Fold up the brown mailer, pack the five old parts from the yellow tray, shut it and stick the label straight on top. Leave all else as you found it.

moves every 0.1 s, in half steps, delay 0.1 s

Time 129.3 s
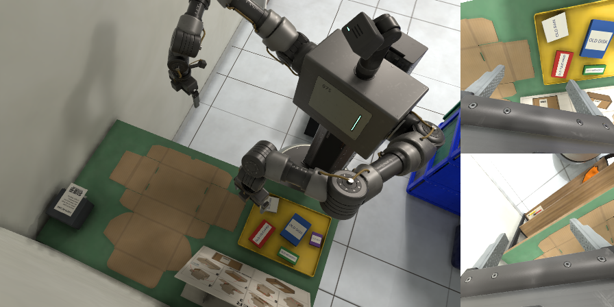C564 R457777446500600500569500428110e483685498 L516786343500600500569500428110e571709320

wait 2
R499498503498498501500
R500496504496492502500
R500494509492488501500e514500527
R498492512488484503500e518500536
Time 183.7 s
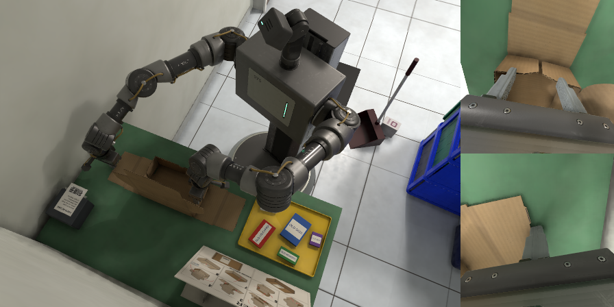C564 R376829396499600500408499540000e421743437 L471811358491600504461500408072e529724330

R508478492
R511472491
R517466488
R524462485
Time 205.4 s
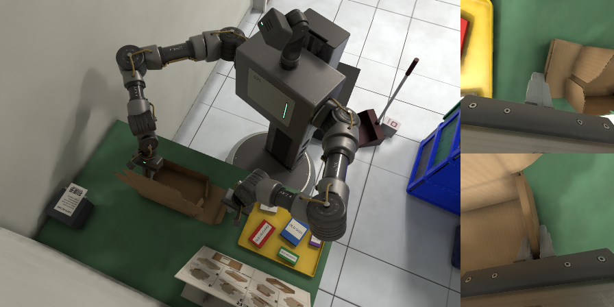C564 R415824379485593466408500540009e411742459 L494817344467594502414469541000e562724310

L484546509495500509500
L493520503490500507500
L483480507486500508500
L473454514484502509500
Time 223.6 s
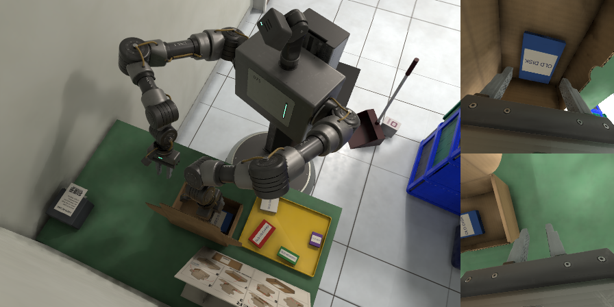C564 R436799372487594468408500539030e420721447 L487809338520597490537502593084e529711337

L584466487484440524500e601462432
L608498473488428533500
L615508463494426537500
L611508458502424534500
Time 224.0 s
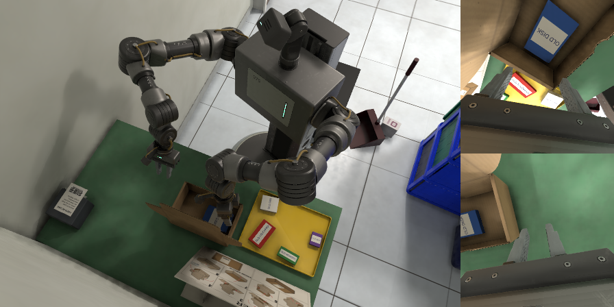C564 R436798372487594468408500539030e420721447 L504803335508599486495514599084e554707321

L607508456510422528500
L591526454513420516500e631540441
L570554454519418503500e585552459
L541570465519434494500e537554471
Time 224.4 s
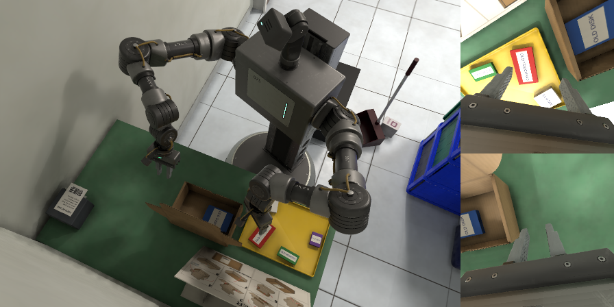C564 R437798372487594468408500539030e420721447 L525807326496600493442504581084e580714309

L515564480513462494500
L503544492
L500520500
hold
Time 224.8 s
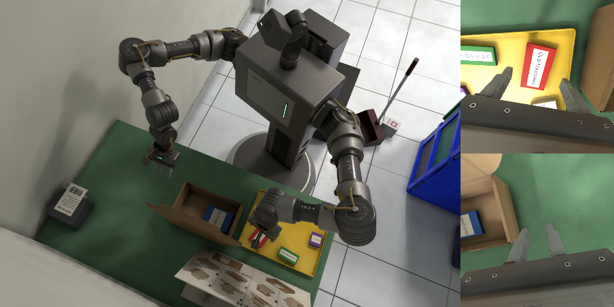C564 R436799372487594468408500540030e420721447 L528818322500600500424500565084e581722306

L500498500500500500500
hold
L498500501
L501502502500500500490
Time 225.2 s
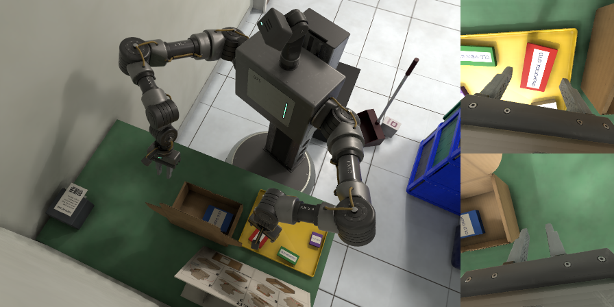C564 R437799372487594468408500539030e420721447 L529818322500600500424500565084e581722306

L501510502
L503522501
L503534501
L503538503
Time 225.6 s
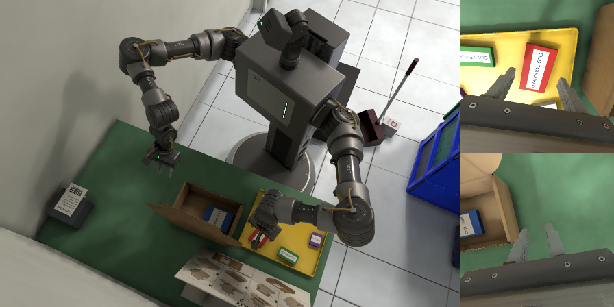C564 R437798372487594468408500539030e420721447 L529821322500600500424500565074e580724305

L501534502
L501526502
L500514500
L502506499
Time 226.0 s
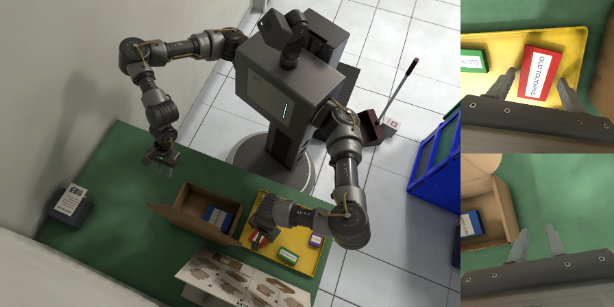C564 R437798372487594468408500539030e420721447 L529828323500600501424500565074e579728304

hold
hold
hold
L500498500497500499477
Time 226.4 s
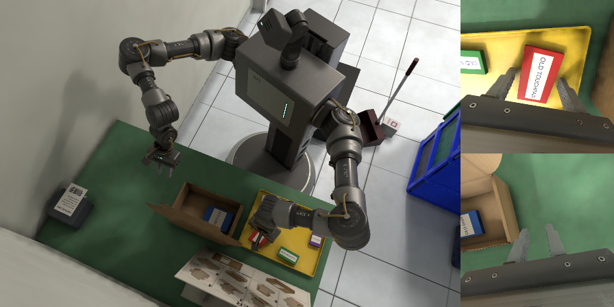C564 R437798372487594468408500539030e420721447 L529828322500600501424500565074e579728304

hold
L499500503500500500500
hold
L500500500
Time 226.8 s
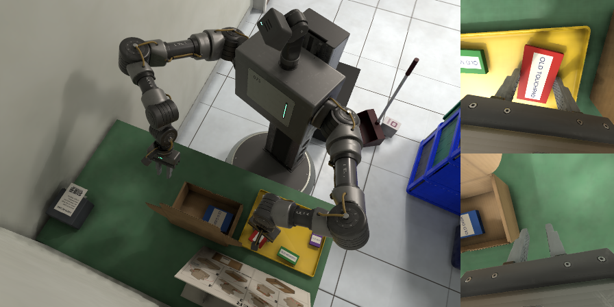C564 R437798372487594468408500539030e420721447 L529828323500600500424500565057e579728305

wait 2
L500500500500500500490
L500492500
L500476500
L499448503499502503500e513460510
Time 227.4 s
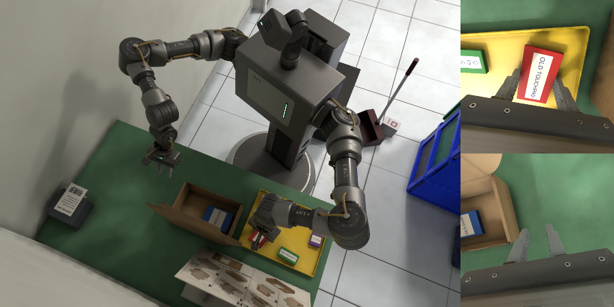C564 R437799372487594468408500539030e420721447 L529826322500600500424500565057e579727305

L501420506497508503500
L490404517495526509500
L473406533490550513500
L447426543488570512500
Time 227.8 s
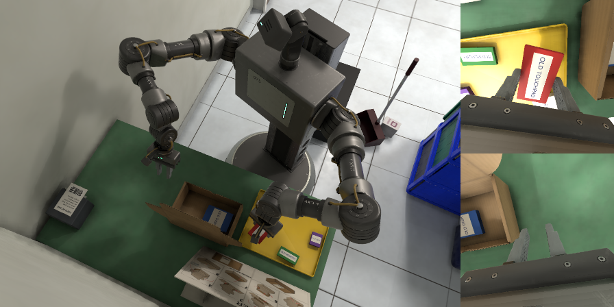C564 R437798372487594468408500539030e420721447 L527808326494600496437499577057e583715308

L419452544488580503500e428456531
L399478539494580492500e393466540
L388492533498580486500
L388500529502578484500
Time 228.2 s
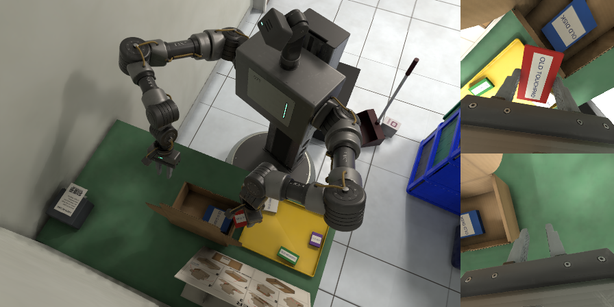C564 R436799372487594468408500540030e420721447 L508802333494600495488504599057e564708315

L390502524505578487500
L404506520505568491500
L428510514503552497500
L456508510500532500500
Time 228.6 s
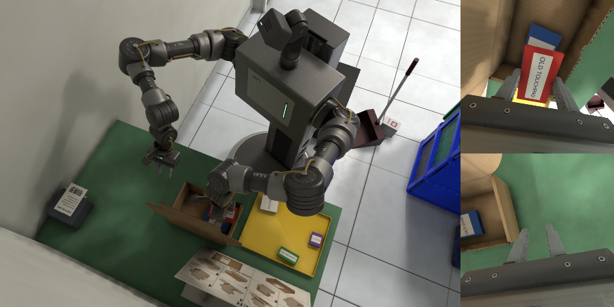C564 R436799372487594468408500539030e420721447 L488803337501600500534500594057e544710325

L482504504
hold
hold
hold
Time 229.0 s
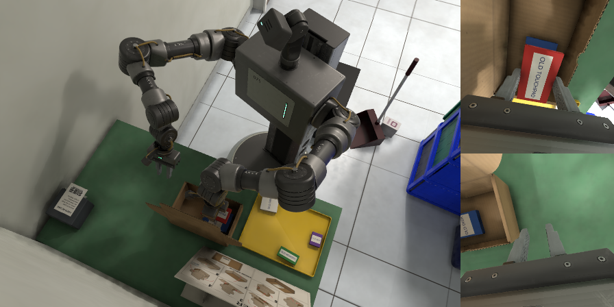C564 R437798372487594468408500539030e420721447 L486804337500600499540500592057e542710326

L501514502
L501532502
L502558499502500499500
L499576498
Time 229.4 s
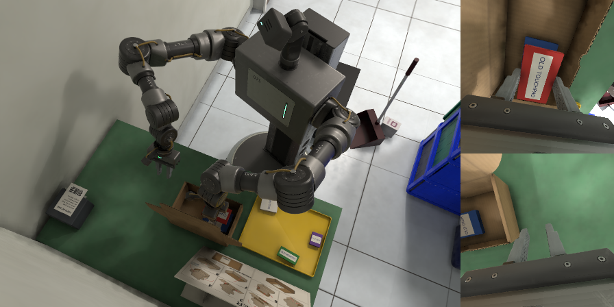C564 R437798372487594468408500539030e420721447 L486810338500600500540500592057e541714325

L500576500
L500562500
L501542502
L501528502e494512501
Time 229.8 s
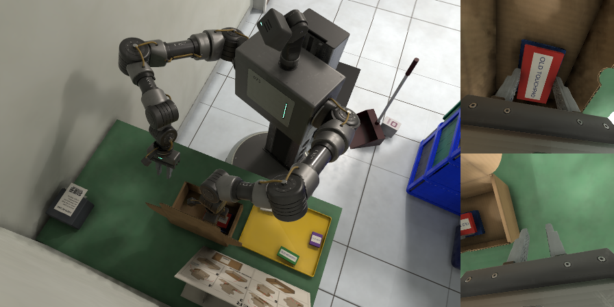C564 R436799372487594468408500539030e420721447 L486823338501600500540499592057e538723323

L500512500
hold
L502502499500500500500
hold
hold
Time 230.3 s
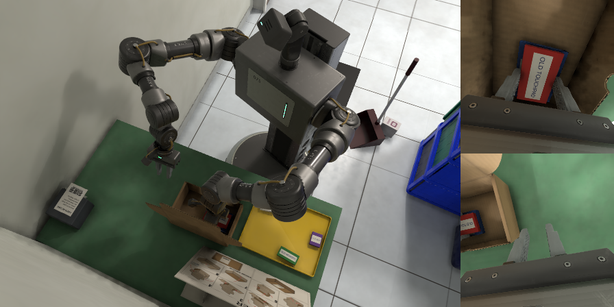C564 R437798372487594468408500539030e420721447 L486824338500600500540500592057e538723323

R500500500 L502502499500500500527
hold
hold
hold
hold
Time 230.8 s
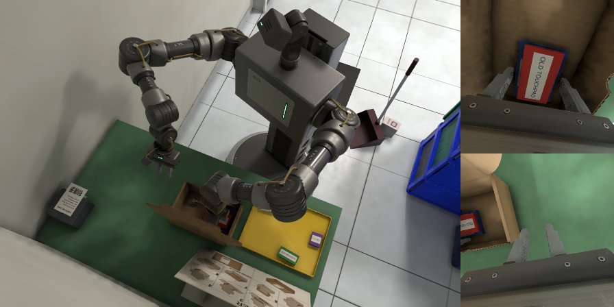C564 R436799372487594468408500539030e420721447 L486825337500600500540500592084e538724323

hold
L500490500
L500472500
L500446500
L500418500
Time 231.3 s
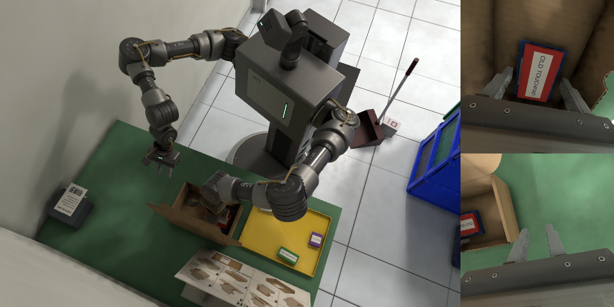C564 R436799372487594468408500539030e420721447 L486821337500600500540500592084e539720323

L514410496500492500500
L538424488501478502500
L566450476502460506500
L587478464501448506500
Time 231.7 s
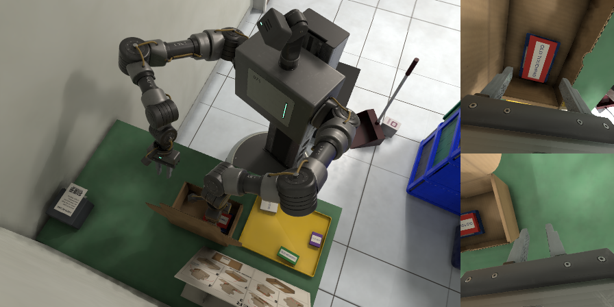C564 R436799373487594468408500539030e420721448 L491805336498600500530501595084e550711321

L601496461497440508500
L604506459492438508500e600500459
L601510456492438508500e597502467
L598516451492438508500
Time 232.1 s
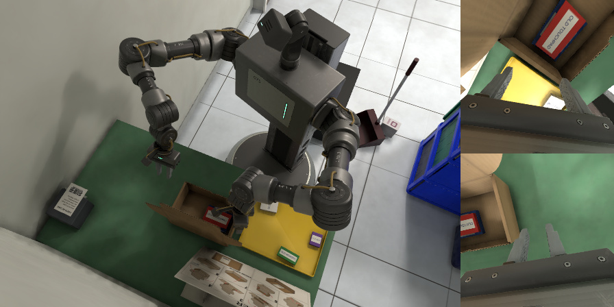C564 R437798372487594468408500539030e420721447 L511804328493600495489504599084e571711312

L593522444500436509500
L588528438507434510500
L584530433514434507500
L582528432519438503500
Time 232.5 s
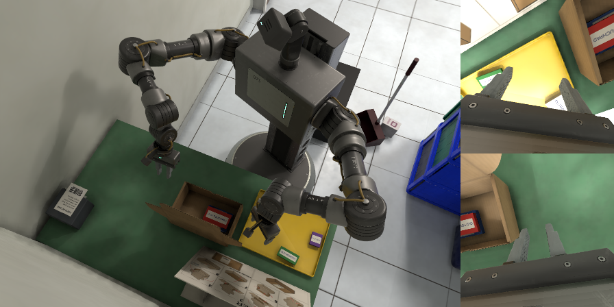C564 R437799372487594468408500539030e420721447 L530809317490599492446501584084e594718306

L584524433518442496500e590532496
L587520440511450486500
L576520454505462482500
L547528473503478486500
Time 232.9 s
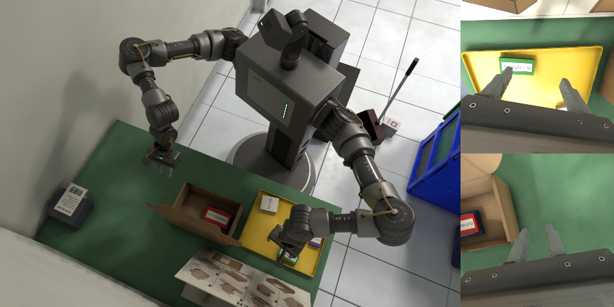C564 R437798372487594468408500539030e420721448 L547814304495600500418496557084e608724306

L521528489
L506516498
L500504500497500499500
hold
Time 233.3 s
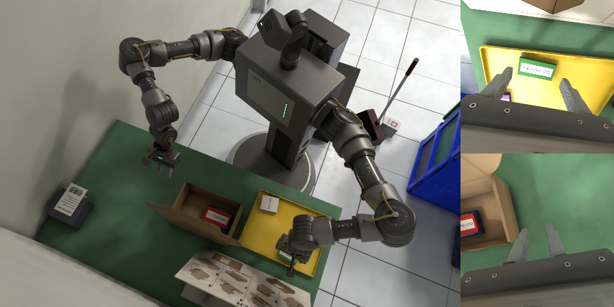C564 R436799372487594468408500539030e420721447 L552818302500600501414499551084e608726305

hold
L503510501500500500506
L503524501
L503534501
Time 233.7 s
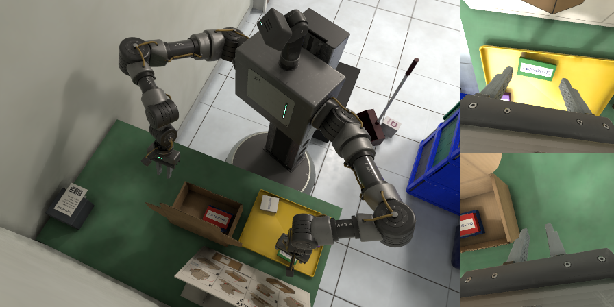C564 R436799372487594468408500539030e420721447 L552820302500600500414500551084e608727305

L500536500
L503534501e499528494
L501526502e504528494
L500514500
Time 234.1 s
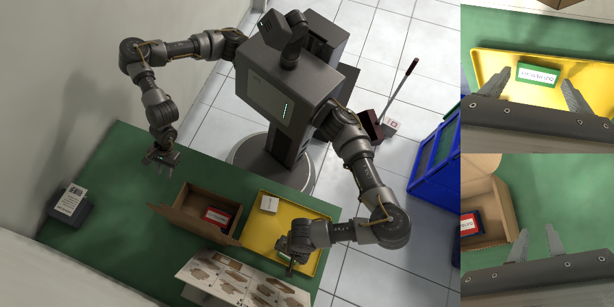C564 R436799372487594468408500539030e420721447 L552827302500600500414500551090e607732304

hold
hold
hold
L501500502500498500477
hold
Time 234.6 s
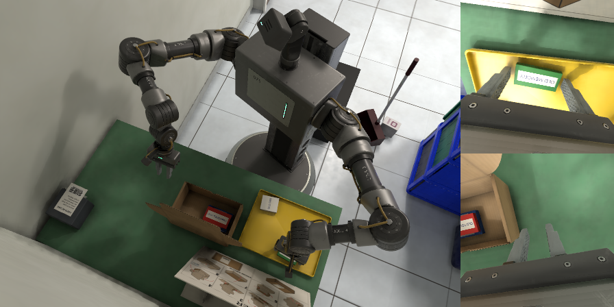C564 R436799372487594468408500539030e420721447 L552828302500600500414500551090e607733304

hold
hold
hold
hold
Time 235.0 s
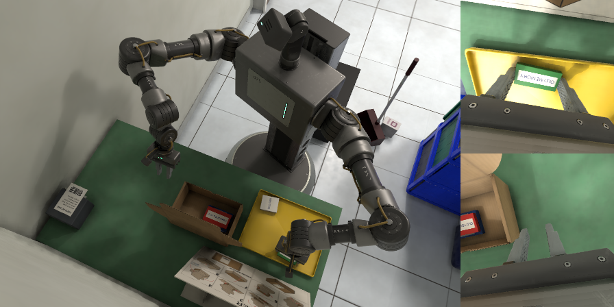C564 R437799372487594468408500539030e420721447 L552828302500600500414500551074e607733304

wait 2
L500490500500500500490
L500474500
L494452502501504502500
L484428509500512504500
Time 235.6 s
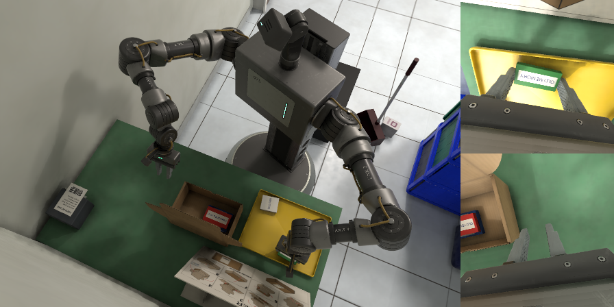C564 R437799372487594468408500539030e420721447 L552823302500600500414500551074e608731304

L463424520494528511500
L433442538489550520500
L412464549482566523500e469476503
L401476554476570521500e448474501
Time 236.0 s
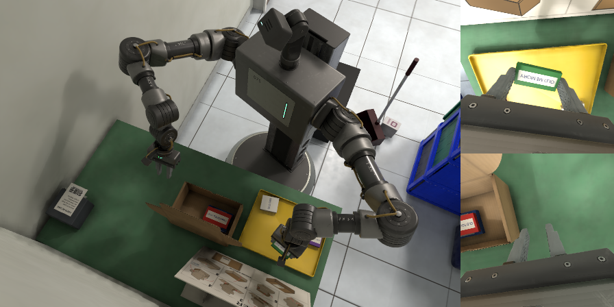C564 R437798372487594468408500539030e420721447 L540811309487599494434496575074e606725305

L402480556473568514500e426470501
L401480558473564507500e401466508
L403478558478558499500
L405474557483554490500
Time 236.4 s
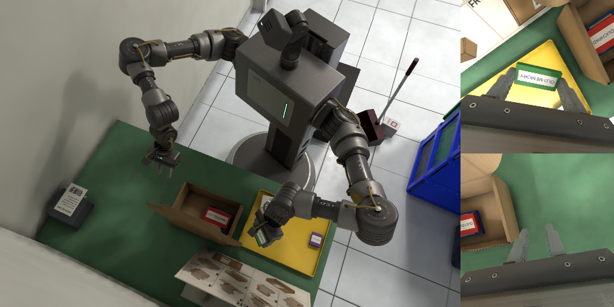C564 R437799372487594468408500539030e420721447 L520807319478596485474509596074e587718307

L405474557490552482500
L404478555499552478500
L404486555507552475500
L405496552512552473500e377490558
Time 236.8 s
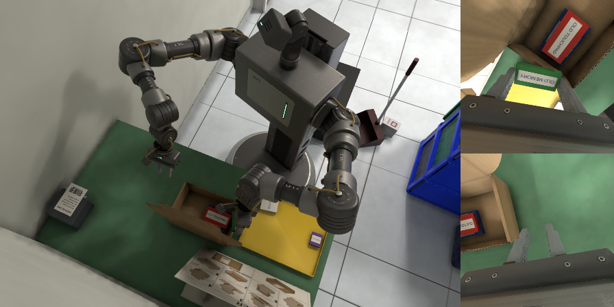C564 R436799372487594468408500540030e420721447 L501803330487599490512512599074e562712314

L413504546513546475500
L434506533512536482500
L461506521509522490500
L486502508505510496500
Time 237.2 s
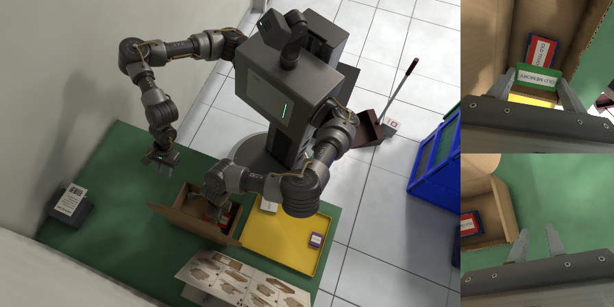C564 R436799372487594468408500540030e420721447 L486804338500600500539500592074e543713324

hold
hold
hold
L498522501
